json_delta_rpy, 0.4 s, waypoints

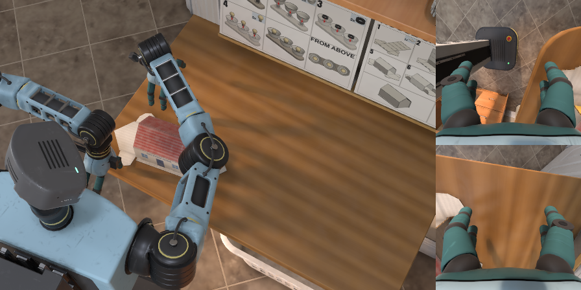R 590 44 53, 19 6 -98, 98 -2 19, 112, tips 18 -66 131, 19 66 131, -19 66 131, -19 -66 131. L 262 83 42, -20 7 -98, 98 1 -20, 112, tips 19 66 131, 19 -66 131, -19 -66 131, -19 67 131. Camera -253 -534 1582, 41 22 -88, 38 -92 -5

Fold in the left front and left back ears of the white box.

{"right": {"position": {"x": -1.0, "y": 36.2, "z": -14.9}, "rotation": {"roll": 0.1, "pitch": -0.7, "yaw": 0.1}, "index": {"index_x": 0.0, "index_y": -0.8, "index_z": 0.5}, "middle": {"middle_x": 0.0, "middle_y": -0.7, "middle_z": 0.6}, "ring": {"ring_x": 0.0, "ring_y": 0.8, "ring_z": 0.3}}, "left": {"position": {"x": -4.1, "y": -0.3, "z": -2.8}, "rotation": {"roll": 0.5, "pitch": 0.4, "yaw": 0.0}, "thumb": {"thumb_x": 0.0, "thumb_y": -0.1, "thumb_z": -0.3}, "index": {"index_x": 0.0, "index_y": -0.1, "index_z": -0.1}, "middle": {"middle_x": 0.0, "middle_y": -0.1, "middle_z": -0.1}, "ring": {"ring_x": 0.0, "ring_y": 0.0, "ring_z": 0.2}}}
